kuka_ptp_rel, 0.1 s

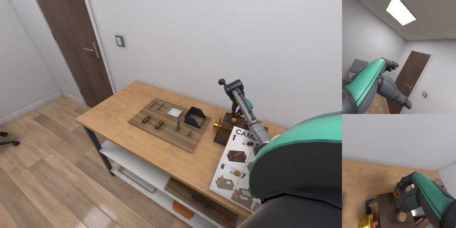R joints 20 36 15 68 -8 -88 72, 411 -649 146, 0 1 -100, -15 -99 -1, 17, tips 15 30 124, 24 63 125, 7 60 125, -10 41 57, -22 42 51. L joints 21 44 54 115 82 -73 47, 380 460 681, 69 -71 -15, -69 -58 -44, 96, tips 15 12 123, 21 -106 124, 4 -106 125, -13 -107 122, -28 -104 102. Torso joints 420. Base. Head -30 41. Camera 75 -41 667, 65 -37 -66, -50 -87 0

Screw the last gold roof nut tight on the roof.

R: PTP_REL {A1 5.85, A2 -0.78, A3 -0.65, A4 -7.38, A5 -3.25, A6 -2.47, A7 6.75}
R: GRIP(1.8)
